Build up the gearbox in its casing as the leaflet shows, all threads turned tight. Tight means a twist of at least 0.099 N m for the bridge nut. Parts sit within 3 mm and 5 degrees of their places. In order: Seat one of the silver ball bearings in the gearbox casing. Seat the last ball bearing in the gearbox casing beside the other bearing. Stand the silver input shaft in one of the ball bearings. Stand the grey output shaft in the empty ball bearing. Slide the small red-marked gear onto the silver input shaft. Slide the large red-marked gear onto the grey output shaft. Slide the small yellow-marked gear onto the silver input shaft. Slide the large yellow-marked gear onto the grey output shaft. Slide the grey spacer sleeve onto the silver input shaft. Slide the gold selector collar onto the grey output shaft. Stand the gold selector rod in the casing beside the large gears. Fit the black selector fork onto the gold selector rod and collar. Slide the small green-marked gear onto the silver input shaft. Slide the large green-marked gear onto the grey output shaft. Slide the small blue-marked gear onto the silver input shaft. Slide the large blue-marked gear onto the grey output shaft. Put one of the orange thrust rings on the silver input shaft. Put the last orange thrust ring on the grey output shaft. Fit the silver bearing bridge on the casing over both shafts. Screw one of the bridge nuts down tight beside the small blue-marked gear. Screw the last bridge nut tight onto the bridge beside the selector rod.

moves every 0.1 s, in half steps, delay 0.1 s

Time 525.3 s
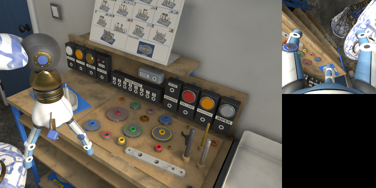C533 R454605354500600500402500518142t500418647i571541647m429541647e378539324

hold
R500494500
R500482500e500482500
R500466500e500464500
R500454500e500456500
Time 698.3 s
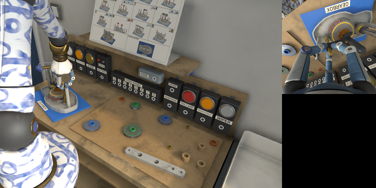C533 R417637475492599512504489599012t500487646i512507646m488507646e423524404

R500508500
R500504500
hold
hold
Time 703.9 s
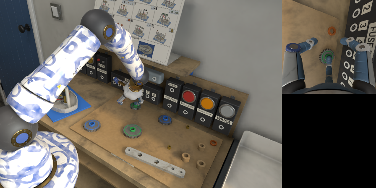C533 R494656483481583553579481558069t500457647i537521647m464522646e473544407

R493502491
R487502480
R480500468m497498501
R476500462m496497501
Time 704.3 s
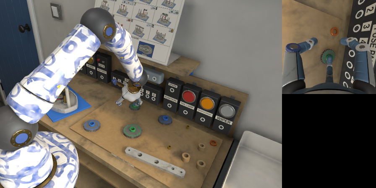C533 R492656479481583553579480558069t500457647i537521647m465523646e473542404

R474502462m496497501
R476502462m496497500
R476502462m495497500
R476502464m495496500
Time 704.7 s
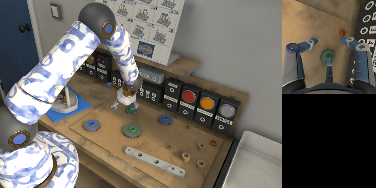C533 R487656471482582554579480558069t500457647i537521647m464523647e474538398

R476502464
R476502462m495496500
R476502462e498488484
R483502474e497492492
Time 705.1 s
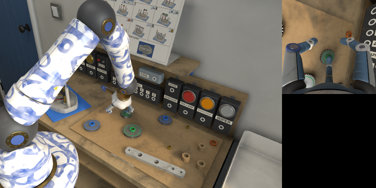C533 R482656464482582554579480558069t500457647i537521647m464522646e474535393

R490502487e499496497
R497498497e498498499
R500492500e494496500
R500484500e490492498
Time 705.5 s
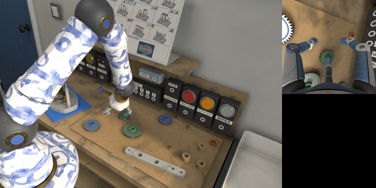C533 R480656462481582553579480558070t500457647i537521647m461520646e473534393

R500478500497500501500
R501476498494500500500m502502500
R501476496489498496500m503503500
R505476493481500493500
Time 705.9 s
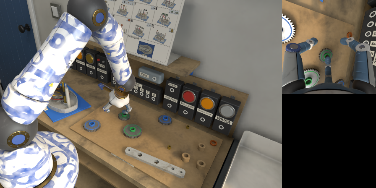C533 R481651461481584551579482559071t500457647i537521647m460520647e469531393

R508478490474500490500
R510486487471500491500m501500500
R512492486470500490500
R514502486470500488500
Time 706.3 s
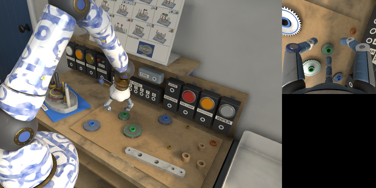C533 R482648458487593534577488562070t500457647i537521647m462522647e457527397

R515512489468500487500
R515518495468500487500
R513520501470500488500
R507520503474500490500
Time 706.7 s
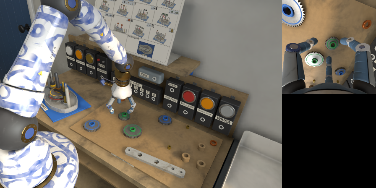C533 R486650456495599513577496564070t500457647i537521647m462522647e449530406

R505516504480500492500
R504514506489500496500
R503512503494500498500
R501506503
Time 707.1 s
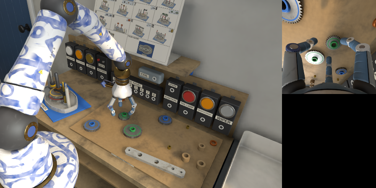C533 R487654457499600501577500564070t500457647i537521647m462522647e445535415

R499502502
hold
hold
R500500500
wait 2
R506510502t500501500i499500500
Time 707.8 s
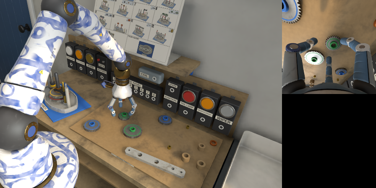C533 R487655457500600500577500564070t500457647i537521647m462522647e445536416

R509520504t500505499i494496499m506497499
R511528509t500502500i498499500m502499500
R511532511501500498500t500503499i496498499m504498499
R509528510t500501500i501500500m501500500
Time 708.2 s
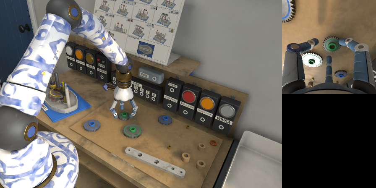C533 R490660458500600500577500564063t500460646i533519647m466520646e447541419

R506520507
R503512503
R501506503
R501504503
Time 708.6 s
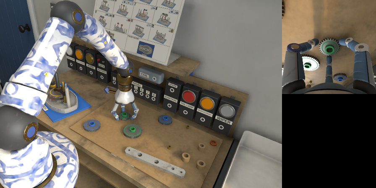C533 R490663460500600500577500564062t500461646i534519646m466520646e448543420

hold
Ri501501501m500500501
Ri501502501
Rt500502501i498500501m501499501
Rt500504500i496499500m504498500
Rt500505500i495498500
Rt500505500i495498500m505498500
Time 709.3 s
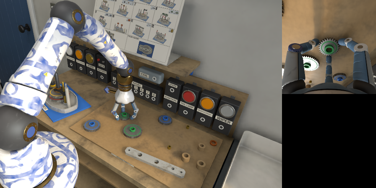C533 R491663460500600500577500564058t500463647i532518647m467519647e448543420

Rt500505500i495498500m504498500
Rt500505500i496498500m504498500
Rt500501500i499500500m504497500
Rt500504499i495497499m505497499
Rt500509497i489494496m510494496
Rt500513496i484491494m515492494
R501502498m514492495
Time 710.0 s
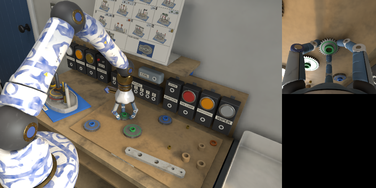C533 R490663460500600500577500564049t500467646i528516646m472516646e448543420

R499492497
R493480495
R481460494i486491495
R467446495
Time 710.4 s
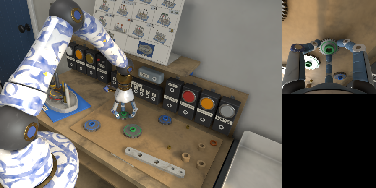C533 R489661459500600500577500564049t500468646i528516646m472516646e448542419

R447436509
R430434524
R419442536
R416448544
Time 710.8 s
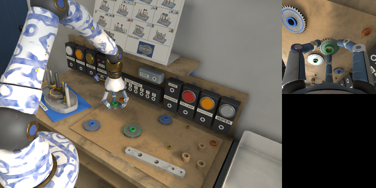C533 R474646464501600500577499564049t500468646i528516646m472516646e436532413

R417454546
R416454548
R416456548
R415456550
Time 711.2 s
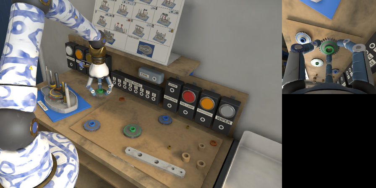C533 R459637472501600500577499564049t500468646i528516646m472516646e428530412

R415456550
R416456548
R417458546e463512507
R414458547e463516511
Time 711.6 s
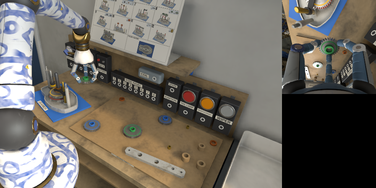C533 R440628483501600500577499564049t500468646i528516646m472516646e420531412

R412462547e468518515
R411470544e469522518
R406484540e466528521
R404498535501500503500e464532520
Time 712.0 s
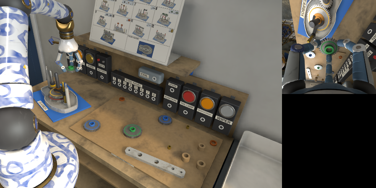C533 R421620493501600500577499564049t500468646i528516646m472516646e412535415

R419510525
R438516516
R459514510
R476510506
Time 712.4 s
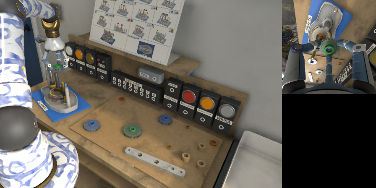C533 R405623498500600500577500564049t500468646i528516646m472516646e405541419

hold
R496500500
hold
hold
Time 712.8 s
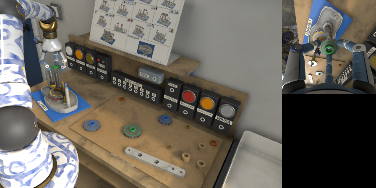C533 R402624499500600500577500564049t500468646i528516646m472516646e404543420

hold
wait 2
R489498500
R477500504
R470502505
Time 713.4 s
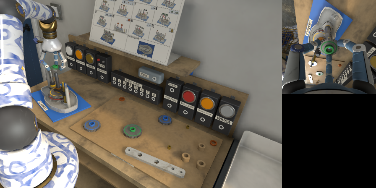C533 R401624499500600500577500564049t500468646i528516646m472516646e403543420

R470504505
R477506504i487490495
R484510502
R493508501
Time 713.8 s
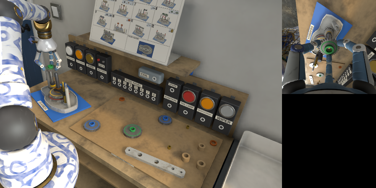C533 R396625500500600500577500564049t500468646i528516646m472516646e401545421

R498508499
R501508498
R500508500
R500512500
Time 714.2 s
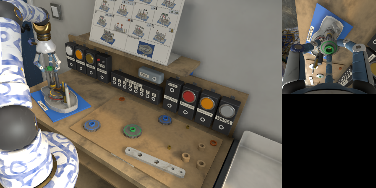C533 R395627500500600500577500564049t500468646i529516646m472516646e401546421

R500518500
R501528498
R503536499
R502542501
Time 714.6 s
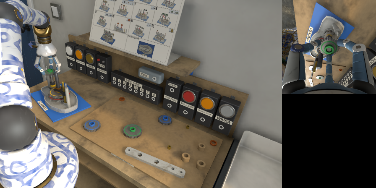C533 R395632500500600500577500564049t500468646i529516646m472516646e400548422

R500542500
R501534498
R501524498
R500514500
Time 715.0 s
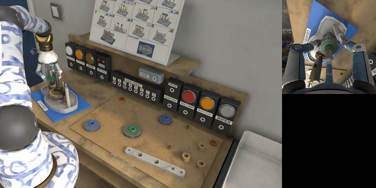C533 R395641500500600500577500564049t500468646i529516646m472516646e400551424

R500508500
hold
hold
R500498500i486492495
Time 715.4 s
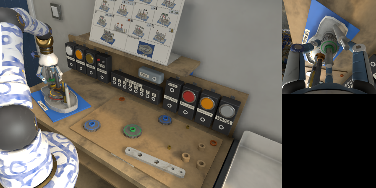C533 R395643501500600500577500564049t500468646i528516646m472516646e400552424

hold
Rt500509497i489494496m510494497
Rt500503499i496497499m503498499
Rt500499500i501500500m500501500
R500496500t500499500i501500500m499501500
R500492500t500498500i502501500m499501500
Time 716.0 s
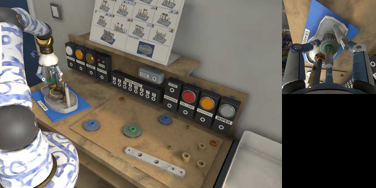C533 R395643501500600500577500564052t500466647i530517646m471517646e400552424

R500482500t500498500i502501500m498501500
R501468498t500495500i505503500m495502500
R500448500t500490500i509505500m490505500
R503430499t500485500i513508500m487507500
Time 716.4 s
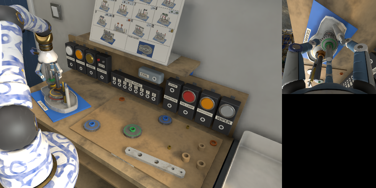C533 R395638500500600500577500564060t500462647i533519647m468519646e400550424

R513416488t500487500i511507500m488507500
R528412473
R551438449
R568476433
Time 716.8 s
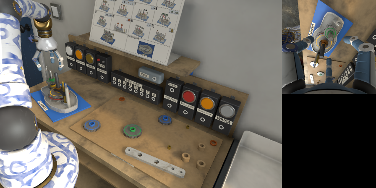C533 R399621497500600501577500564088t500448647i545526647m455526647e403541418

R576504423e524442447
R576520423e521452453
R576526423
R580528424
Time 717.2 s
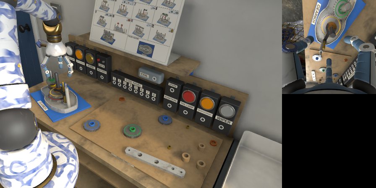C533 R415622480500600501577500564089t500447647i545526647m454527646e408528406

R581528427
R583528432
R586528436
R589528439
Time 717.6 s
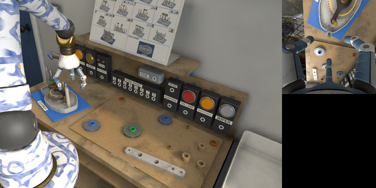C533 R435629463499600501577500564089t500447647i545526647m454527646e418521398

R592528442
R593526447
R595526452
R599528453
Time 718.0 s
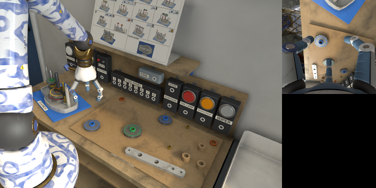C533 R452635452499600500577500564089t500447647i545526647m454527646e424519396

R599528458
R601528463499500497500e539516522
R602528466
R601528468
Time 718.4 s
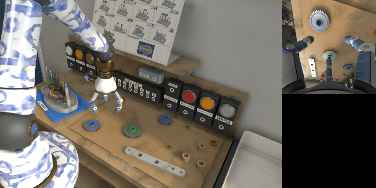C533 R477642443500600500576500565089t500447647i545526647m454527646e436523401

R602532466
R597534468
R580538474
R555538481
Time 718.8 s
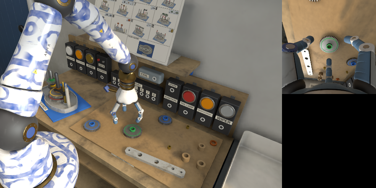C533 R497649436499600500577501564089t500447647i545526647m454527646e449529405

R530530489
R513520494
R503510499
R500504500
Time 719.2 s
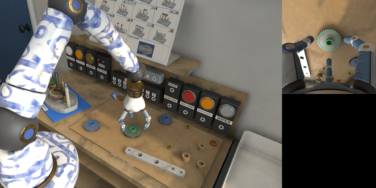C533 R501654434500600500577500564089t500447647i545526647m454527646e453532407

R500502500
hold
hold
hold
R500510500
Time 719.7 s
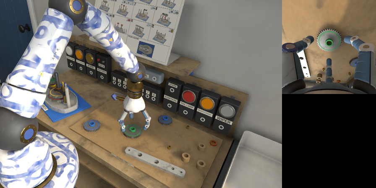C533 R501655434500600500577500564089t500447647i545526647m454527646e453532407

R500520500
R499528502
R499532502
R500528500
